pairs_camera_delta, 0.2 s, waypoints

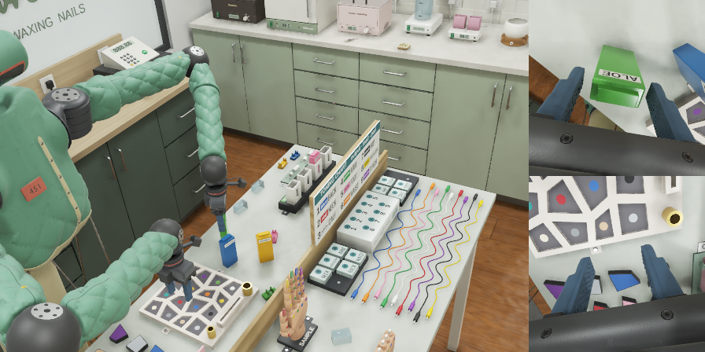R -233 323 1497, 8 82 57, 85 24 -47, 50. L -142 150 1818, 8 82 57, 4 57 -82, 66. Base. Camera 1246, -9 -82 -57

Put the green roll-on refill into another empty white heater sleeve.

R: position x=+0 y=+0 z=+0 rotation rx=+0.0 ry=-0.1 rz=+0.0 | L: position x=+0 y=+0 z=+0 grip=-25 | base forward=+0 left=+0 turn_left=+0.0
